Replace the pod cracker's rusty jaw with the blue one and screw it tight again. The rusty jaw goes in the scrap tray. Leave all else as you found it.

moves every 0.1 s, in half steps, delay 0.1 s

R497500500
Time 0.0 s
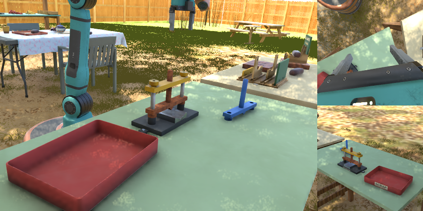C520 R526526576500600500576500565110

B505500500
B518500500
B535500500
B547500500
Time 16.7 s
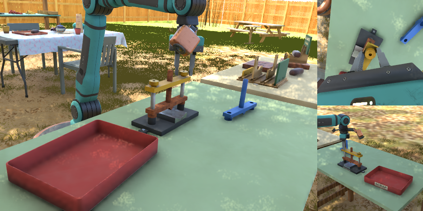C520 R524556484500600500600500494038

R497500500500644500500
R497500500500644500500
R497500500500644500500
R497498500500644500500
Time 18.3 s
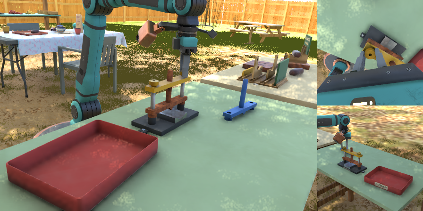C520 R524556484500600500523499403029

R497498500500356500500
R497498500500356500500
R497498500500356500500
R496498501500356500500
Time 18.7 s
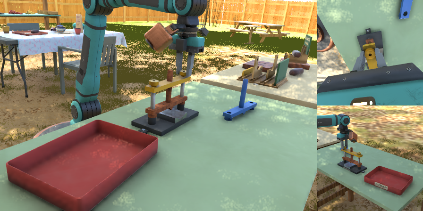C520 R524556484500600500587500451029

R496498501500356500500
R496498501500356500500
R496500501500356500500
R497500500500356500500
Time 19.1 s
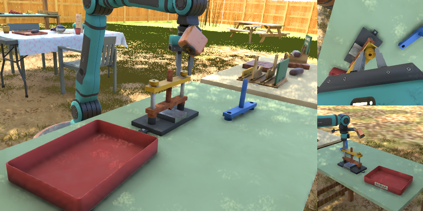C520 R524556484500600500595500531029

R497500500500356500500
R497498500500356500500
R497498500500356500500
R497498500500356500500
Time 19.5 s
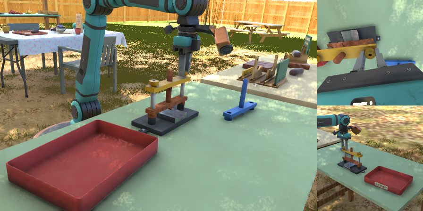C520 R524556484500600500541500591029

R497498500500356500500
R496498501500358500500
R496498501500358500500
R496498501500356500500
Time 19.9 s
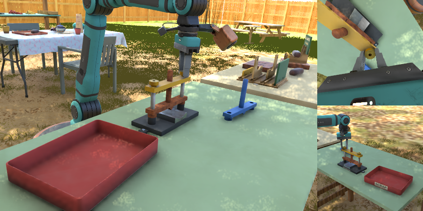C520 R524556484500600500460500592029

R497498500500356500500
R497498500500356500500
R497500500500360500500
R497500500500374500500
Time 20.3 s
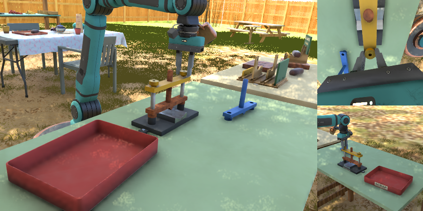C520 R524556484500600500406500533029

R497500500500394500500
R497500500500432500500
R497500500500464500500
hold
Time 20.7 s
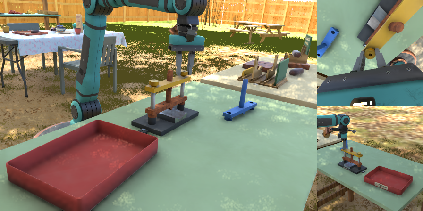C520 R524555484500600500405500470029

hold
hold
hold
R497500500500530500510
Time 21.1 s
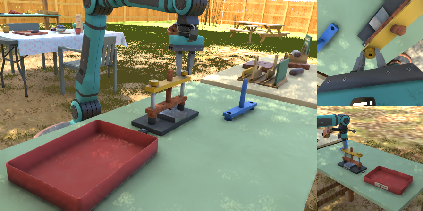C520 R524555484500600500406500465029

R497500500500560500509
R496498501500598500500
R496498501500622500500
R496498501499636498500
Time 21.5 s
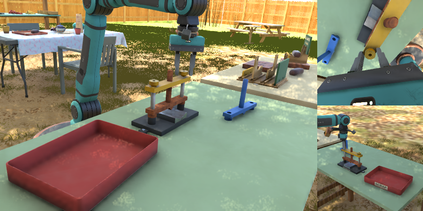C520 R524556484500600500400500500038

R497500500499642498500
R498500501499644498500
R498500501499644498500
R497500500499644498500
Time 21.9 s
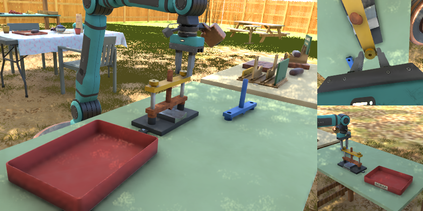C520 R524556484499600500432500573038

R497498500499644498500
R497498500499644498500
R497498500499644498500
R496500501499642498500
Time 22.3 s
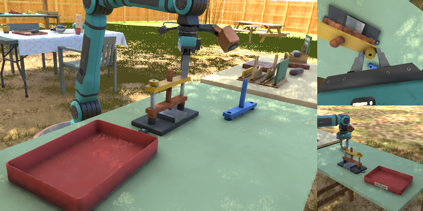C520 R524555484500600500508500600038

R496500501499642498500
R497500502499644498500
R498498501500644500500
R498498501500644500500
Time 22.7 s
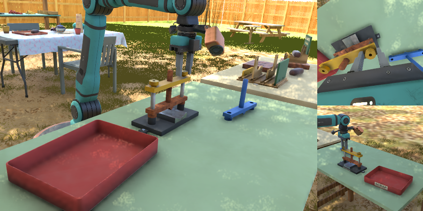C520 R523556484500600500579500562038

R497500500500644500500
R497500500500644500500
R497500500500644500500
R497498500500644500500
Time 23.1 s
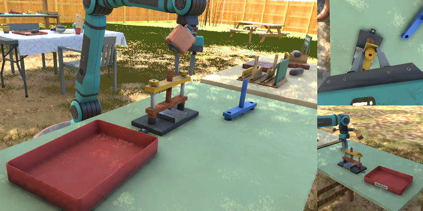C520 R524556484500600500599500483038

R497500500500644500500
R497500500500644500500
R497500500500642500500
R498498501500642500500
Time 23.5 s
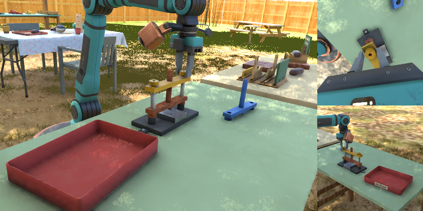C520 R524556484500600499554499416038

R498498501502640499500
R497498500502626499500
R497500500502606499500
R497500500500568500500
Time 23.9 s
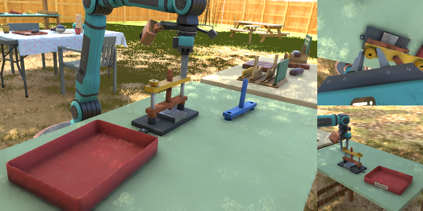C520 R524555484500600499480499402038

R496500501500530500462
R496500501500482500500
R496498501502444499500
R497498500501404502500
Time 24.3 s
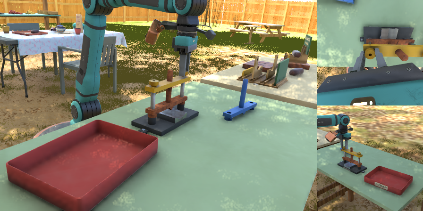C520 R524555484500600499466499406029

R497498500501378502500
R497498500500364500500
R497498500500358500500
R497498500500356500500
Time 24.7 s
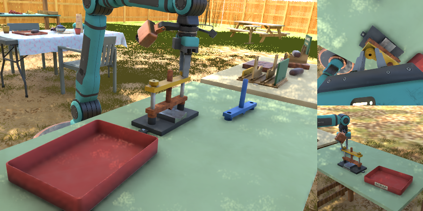C520 R524555484500600500532500405029

R497498500500356500500
R496498501500356500500
R496498501500356500500
R496498501498356501500
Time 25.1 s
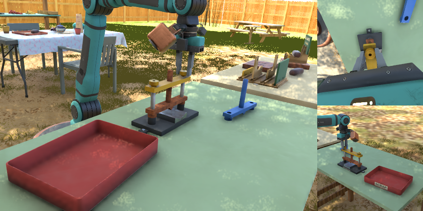C520 R524555484500600500592500460029

R496498501498356501500
R496498501498356501500
R497498500500356500500
R497500500500356500500
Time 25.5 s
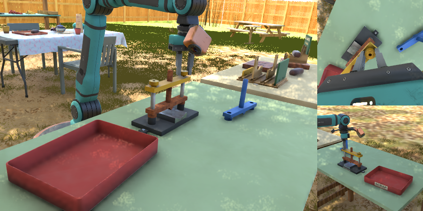C520 R524555484500600500591500541029

R497500500500356500500
R496498501500356500500
R496498501498356501500
R496498501498356501500
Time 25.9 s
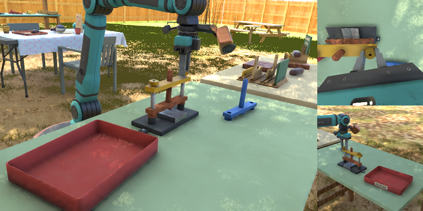C520 R524555484500600500531500595029

R496498501498356501500
R497498500500356500500
R497498500500356500500
R497498500500356500500
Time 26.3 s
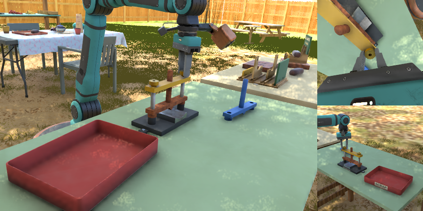C520 R524555484500600499451501587029

R497498500500358500500
R496500501500358500500
R496500501498360501500
R496500501498374501500
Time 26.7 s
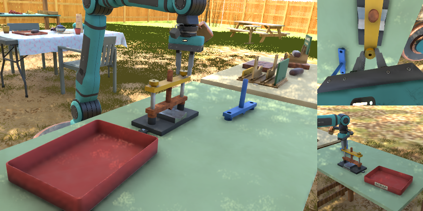C520 R524555484501600500403501523029

R496500501500394503500
R496500501501432502500
R496500501501464502500
hold
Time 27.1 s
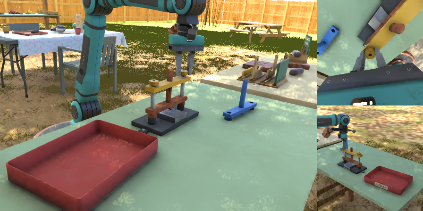C520 R524555484501600500405501468029

hold
hold
hold
R496500501500530500510
R496500501500562500509
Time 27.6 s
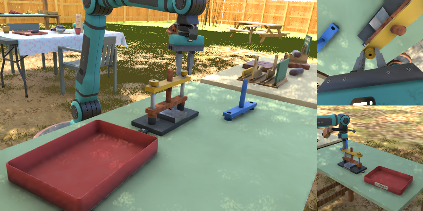C520 R524555484501600500407500464029

R497498500500598500500
R497498500500622500500
R497500500500636500500
R497500500500642500500
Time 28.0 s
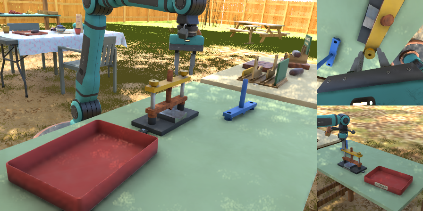C520 R524555484500600499400500510039

R498500501500644500500
R498500501499644498500
R497500500499644498500
R497500500499644498500
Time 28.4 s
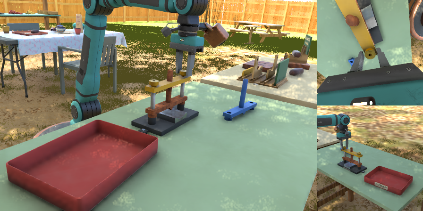C520 R524555484499600500439500580038

R497498500499644498500
R497498500499644498500
R496498501499644498500
R496500501499644498500
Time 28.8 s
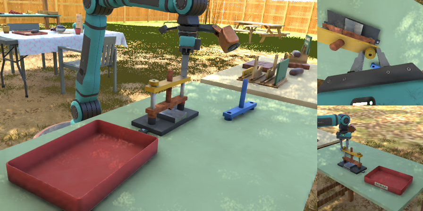C520 R524555484500600500518500598038

R498500501499644498500
R498500501499642498500
R498500501500642500500
R497498500500644500500
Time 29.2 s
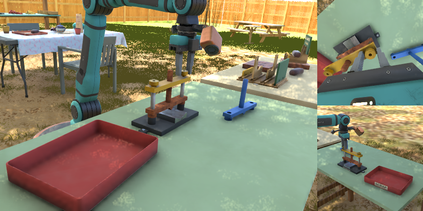C520 R524555484500600500585500553038

R497498500500644500500
R497498500500644500500
R497500500500644500500
R497500500500644500500
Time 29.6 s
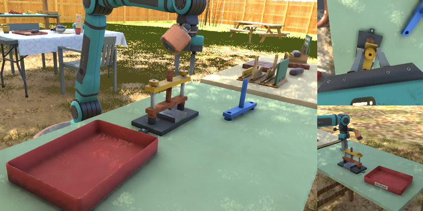C520 R524555484501600500596499473038

R497500500500644500500
R497500502500644500500
R497500502502644499500
R497498500502640499500
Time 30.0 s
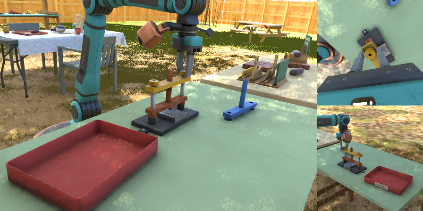C520 R524555484500600499545499411038

R497498500502626499500
R497498500502604499500
R497500500502568499500
R497500500500530500462
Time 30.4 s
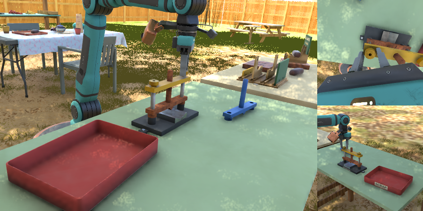C520 R524555484500600499473499404038

R497500500501484502500
R497500500501442502500
R497498500500404500500
R497498500500378500500
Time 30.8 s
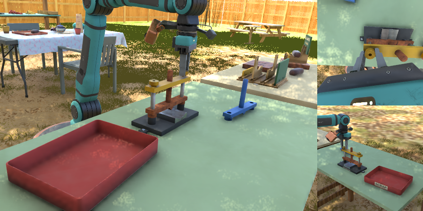C520 R524555484500600499471499404029

R497498500500364500500
R497498500500358500500
R497498500500356500500
R497498500500356500500
